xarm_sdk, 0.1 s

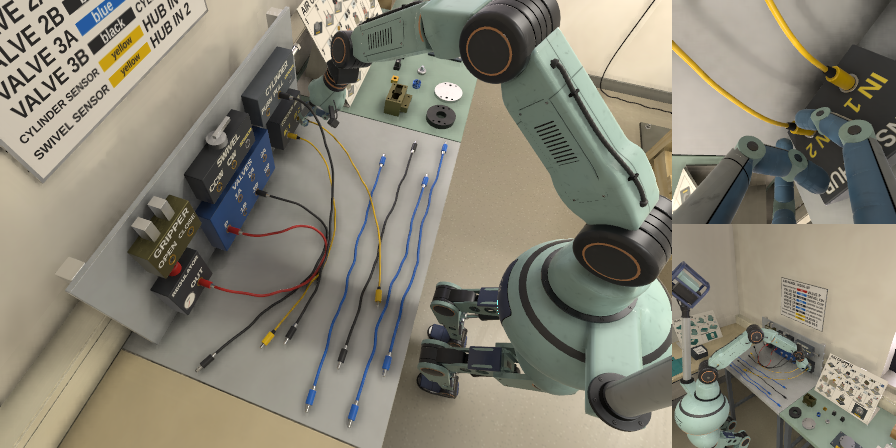R 622 -255 70, 42 0 -91, 91 0 42, 30, tips 0 28 102, 18 10 147, -18 11 147. Base. Camera 312 435 787, 17 -49 -86, -94 -34 1
arm.set_servo_cartesian([622.4, -255.4, 69.7, 155.5, 0.2, 90.1])
arm.set_gripper_position(182)
arm.move_thumb(0.0, 28.1, 102.0)
arm.move_index(18.1, 10.3, 146.9)
arm.move_middle(-17.9, 10.6, 146.9)
base.move(0.0, 0.0, 0.0)

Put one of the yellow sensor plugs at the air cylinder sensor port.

arm.set_servo_cartesian([608.4, -255.0, 105.7, 155.5, 0.2, 90.1])
arm.set_gripper_position(184)
arm.move_thumb(0.0, 28.8, 102.5)
arm.move_index(18.0, 10.2, 146.9)
arm.move_middle(-17.9, 10.5, 147.0)
base.move(-0.1, 0.0, 0.0)
